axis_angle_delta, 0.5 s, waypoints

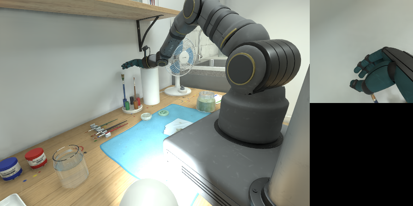R 688 23 1017, 31 91 -27, 95 -32 2, 13, tips 13 27 105, 20 53 105, 5 52 105. Base. Camera -58 366 1128, 75 -54 -39, -60 -80 -6

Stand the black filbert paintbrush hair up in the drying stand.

position: -9.4 6.6 -1.6; rotation: -0.94 0.27 0.20 34.6; thumb: 0.0 0.0 0.0; index: 0.0 0.0 0.0; middle: 0.0 0.0 0.0
